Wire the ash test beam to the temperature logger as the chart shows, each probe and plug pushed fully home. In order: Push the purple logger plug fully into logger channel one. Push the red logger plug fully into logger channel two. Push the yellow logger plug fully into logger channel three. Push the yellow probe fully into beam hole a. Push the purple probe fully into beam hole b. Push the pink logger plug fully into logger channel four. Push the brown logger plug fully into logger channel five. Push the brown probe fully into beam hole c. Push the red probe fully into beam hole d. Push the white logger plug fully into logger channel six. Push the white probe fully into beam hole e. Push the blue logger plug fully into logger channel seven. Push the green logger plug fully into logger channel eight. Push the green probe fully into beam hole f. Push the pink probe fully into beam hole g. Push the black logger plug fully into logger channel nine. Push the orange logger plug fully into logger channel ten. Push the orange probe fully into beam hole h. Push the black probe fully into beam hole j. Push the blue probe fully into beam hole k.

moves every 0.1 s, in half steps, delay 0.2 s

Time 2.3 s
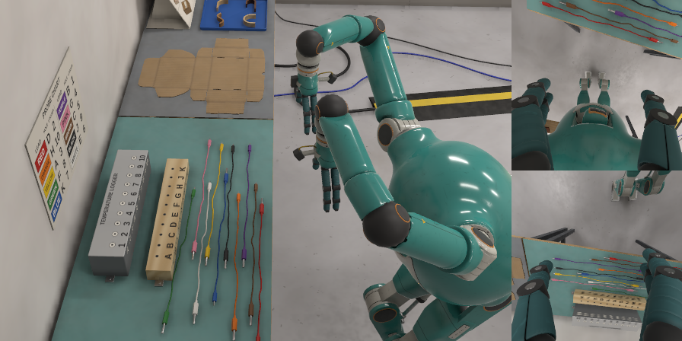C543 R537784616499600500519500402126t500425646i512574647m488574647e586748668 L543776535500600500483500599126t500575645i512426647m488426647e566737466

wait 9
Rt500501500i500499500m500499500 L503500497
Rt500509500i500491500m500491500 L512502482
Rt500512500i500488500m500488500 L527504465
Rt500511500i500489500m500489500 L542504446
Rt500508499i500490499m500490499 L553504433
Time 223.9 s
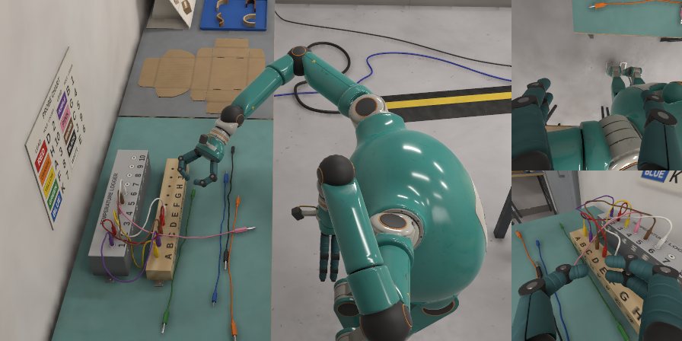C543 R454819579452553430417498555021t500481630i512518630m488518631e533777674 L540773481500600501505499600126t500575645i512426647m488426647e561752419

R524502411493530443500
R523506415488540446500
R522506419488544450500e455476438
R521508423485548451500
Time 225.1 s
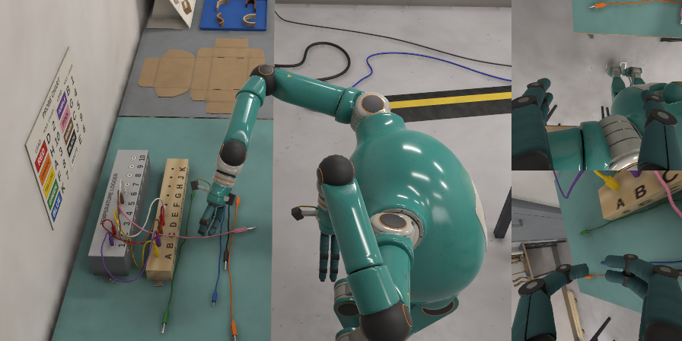C543 R467823531466575443530566569021t500481630i512518630m488518631e507772636 L540773481500600501505499600126t500575645i512426647m488426647e561752419

R513512446490554454500
R511520453494554455500
R509530463500554457500
R505538470508552457500
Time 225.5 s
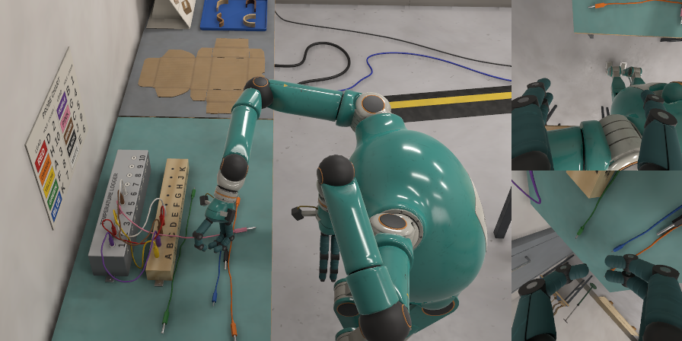C543 R470826519471581450574553543021t500481630i512518630m488518631e503773622 L540773480500600501505499600126t500575645i512426647m488426647e560752419

R504542474514550458500
R503542478525548463500
R501540480533544467500
R501536480536536472500
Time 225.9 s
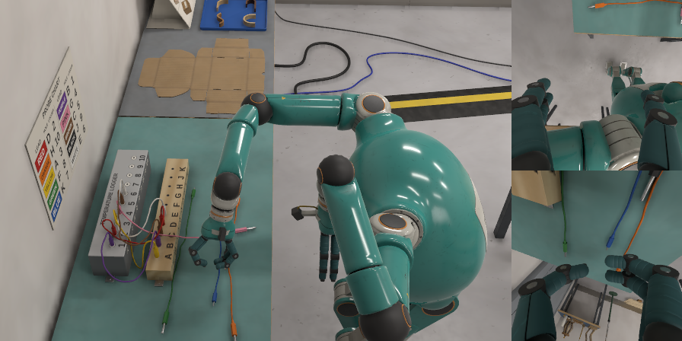C543 R471835514483593468597522513021t500481630i512518630m488518631e502775604 L540773481500600501505499600126t500575645i512426647m488426647e560752419

R500534482537530476500
R500530484531522483500
R501526486521514489500
R501518494510508494500
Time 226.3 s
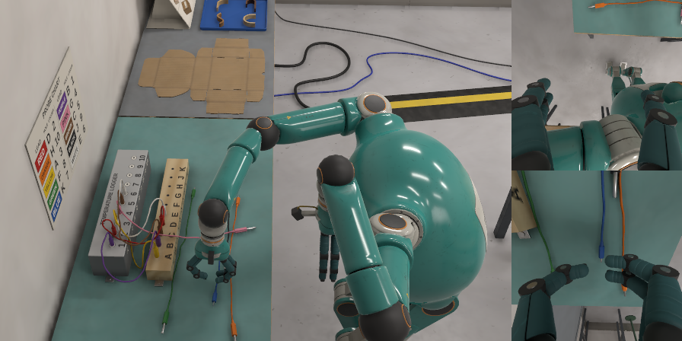C543 R472843510498600495600502494021t500481630i512518630m488518631e508778579 L540773480500600501505499600126t500575645i512426647m488426647e560752419

hold
R498500501
hold
hold
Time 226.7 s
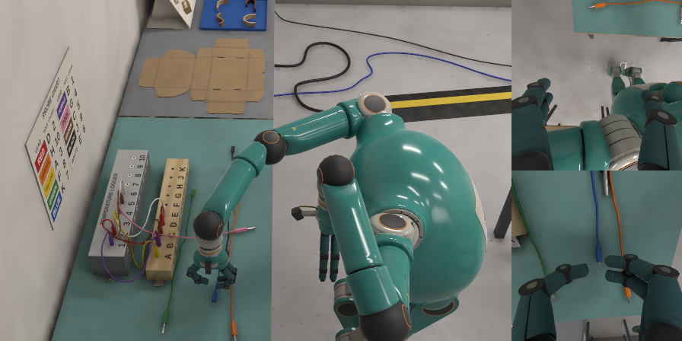C543 R472845510501600500600499490021t500481630i512518630m488518631e510780574 L540773481500600501505499600126t500575645i512426647m488426647e560752419

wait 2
R502522500502498500500
R503546503
R505558503500498500500
R503554503
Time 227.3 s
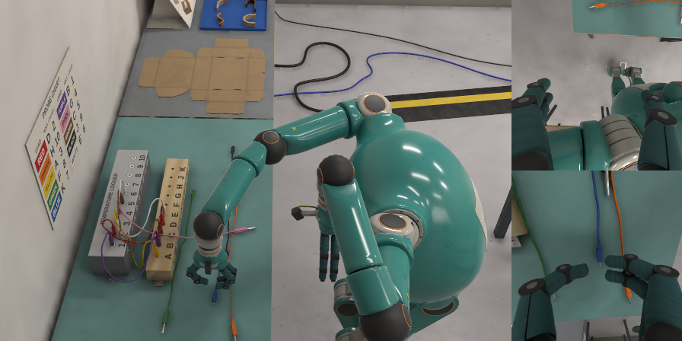C543 R472848510500600501600500491021t500481630i512518630m488518631e510783573 L540773481500600501505499600126t500575645i512426647m488426647e560752419

R502542500
R500526500
R500512500
R500504500
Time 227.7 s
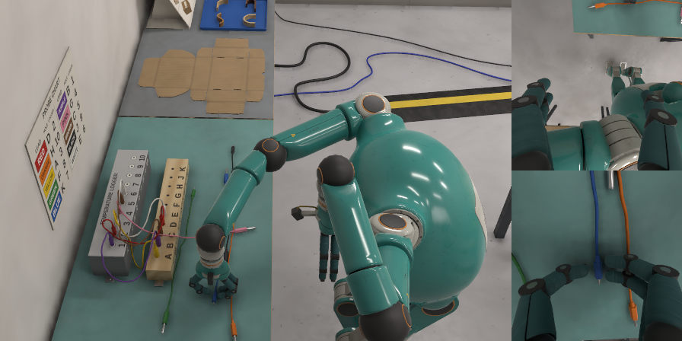C543 R473859510500600500600500492021t500481630i512518630m488518631e511788573 L540773481500600501505499600126t500575645i512426647m488426647e560752419

hold
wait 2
Rt500505500i500495500m500494500
R500502500
Ri500495500
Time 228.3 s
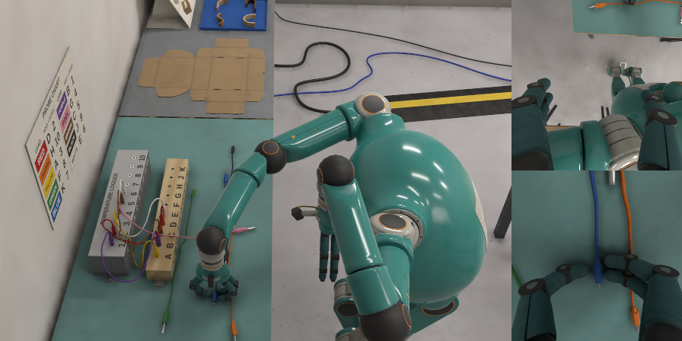C543 R473860510500600500600500492019t500482630i512518630m488518631e511788573 L540773481500600501505499600126t500575645i512426647m488426647e560752419

Rt500503500i500495500m500494499
Rt500503500i500495500m500495500
Rt500503500i500495500m500495500
Rt500498500i500495500m500501500
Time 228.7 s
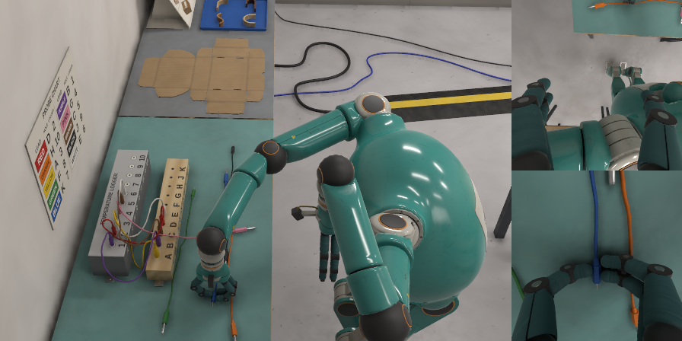C543 R473860510500600500600500492008t500486630i512512631m488511631e511788573 L540773481500600501505499600126t500575645i512426647m488426647e560752419

Rt500500499i500499500m500499499
Rt500503497i500498498m500497498
Rt500505498i500499499
Ri500499499
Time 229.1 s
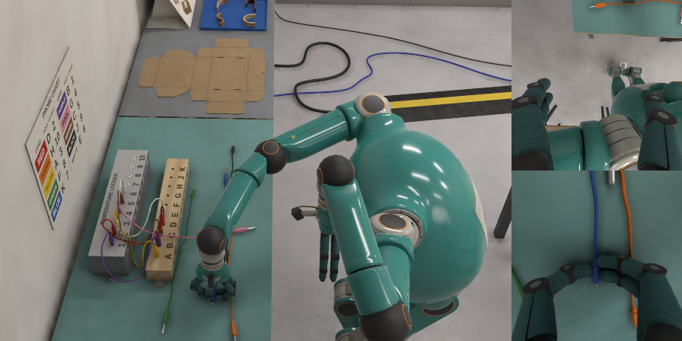C543 R473860510500600500600500492007t500486629i512509631m488510631e511788573 L540773481500600501505499600126t500575645i512426647m488426647e560752419

Rm500497499
hold
Ri500498499
hold
hold
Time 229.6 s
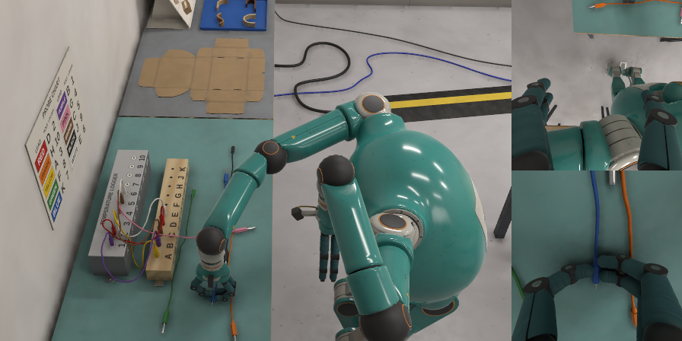C543 R473860510500600500600500492006t500487629i512509630m488510631e511788573 L540773481500600501505499600126t500575645i512426647m488426647e560752419

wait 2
R500500500
R500492498
R499478498
R499456496i500497499m500496499
R498436489500498502500
R496414481499492504500t500504498i500497498m500496498
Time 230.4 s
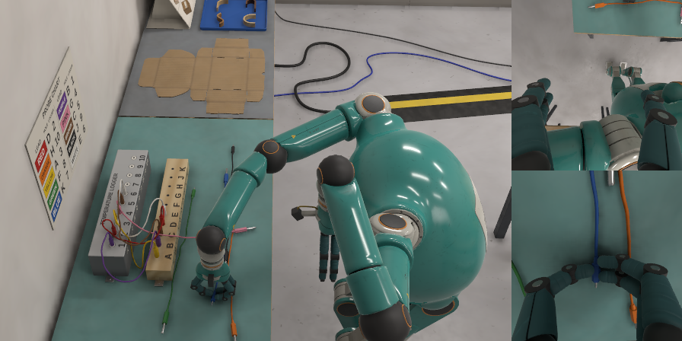C543 R473857510500600500600500492004t500488629i512509630m488509631e511785573 L540773481500600501505499600126t500575645i512426647m488426647e560752419

R494400472500486508500t500505498i500496498m500495498
R493394461499478514500
R490394454499470520500t500506497i500495498m500494497
R488394450498464526500
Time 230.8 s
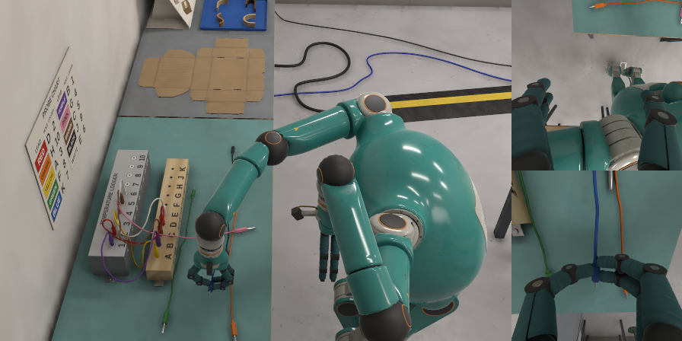C543 R472837505495600500600505499004t500488630i512508630m488509631e513774569 L540773481500600501505499600126t500575645i512426647m488426647e560752419

R486396447499460529500t500507495i500494497m500493496
R487394454501456529500
R491392461504454528500t500509495i500494496m500492496
R494390474507452529500
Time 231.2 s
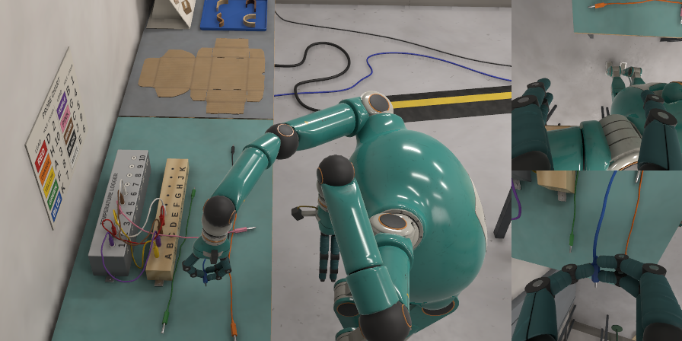C543 R469814494477597495593523527004t500488630i512508631m488509631e520762561 L540773481500600501505499600126t500575645i512426647m488426647e560752419

R497388485509448529500
R498382493511448530500t500510494i500492496m500491495
R498382500513448530500
R502384500515450530500t500511493i500492495m500490494
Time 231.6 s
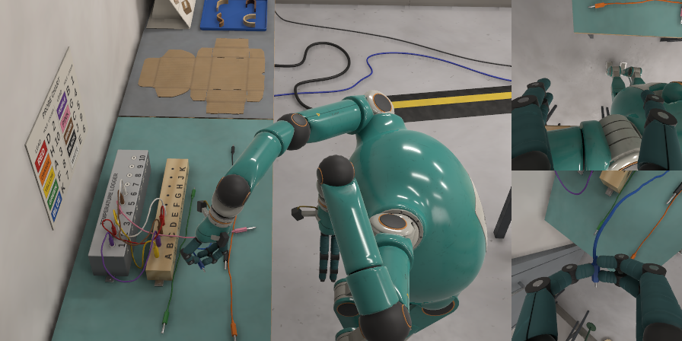C543 R467790489460591489570539560003t500488630i512508631m488509631e524750562 L540773480500600501505499600126t500575645i512426647m488426647e560752419

R501384504518452529500
R503386515520454529500
R507394531520454528500t500512492i500491494m500489493
R511400548522454526500
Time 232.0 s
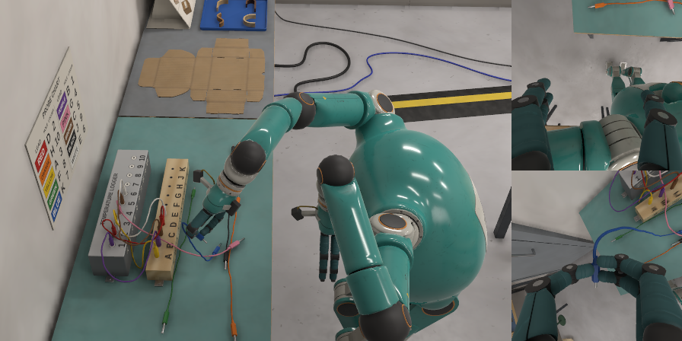C543 R467764490446582482533541585003t500488630i512508631m488509631e528737567 L540773480500600501505499600126t500575645i512426647m488426647e560752419

R514406563527454523500t500513491i500490494m500488493
R515418574528454521500
R517432582528456519500t500514490i500489493
R518454595527458515500
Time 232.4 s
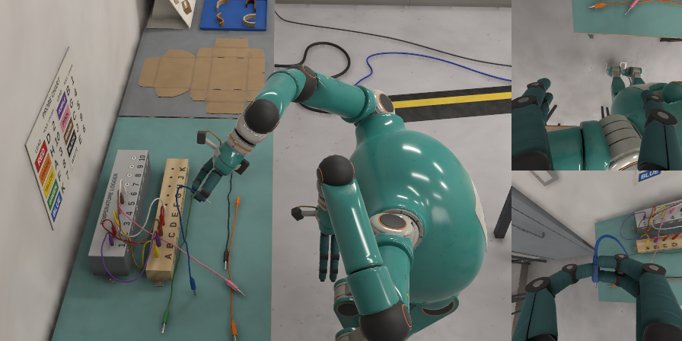C543 R470742501438575476494527596003t500488630i512508631m488509631e527726583 L540773481500600501505499600126t500575645i512426647m488426647e560752419

R520474606529458509500t500515490i500488493m500487492
R520488614525460506500
R521496616521462505500t500516489i500488492m500486491
R523500619516466504500
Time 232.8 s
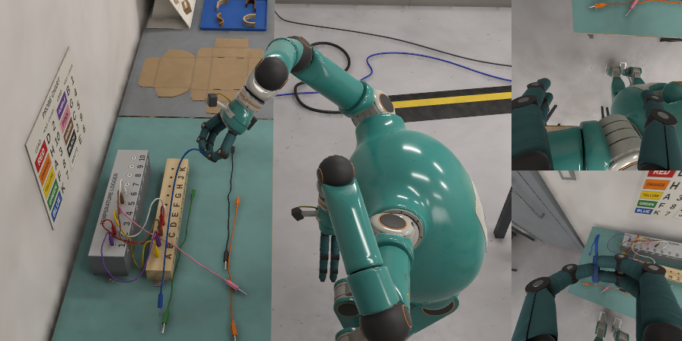C543 R474733522439573471461505592003t500488630i512508631m488509631e525723608 L540773481500600501505499600126t500575645i512426647m488426647e560752419

R523502617511468505500t500517488i500487491m500485491e509522626
R520504614505470505500e517530626
R521504610499472504500
R518506605495476503500t500518486i500486490m500484489
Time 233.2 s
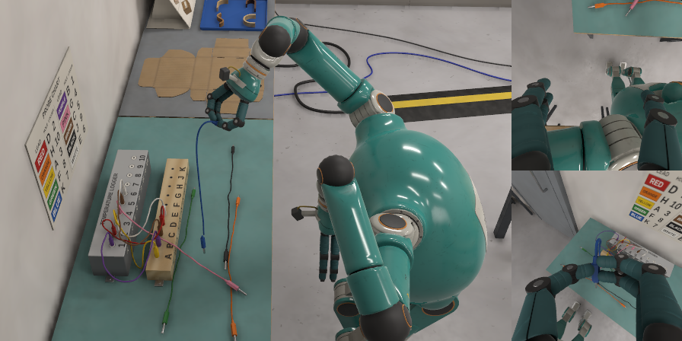C543 R480733547443574463439493579003t500488630i512508631m488509631e526728636 L540773481500600501505499600126t500575645i512426647m488426647e561752419

R515506598491480504500
R515508592486484505500
R516510588483486504500t500519485i500485490m500483489
R515510584483488504500
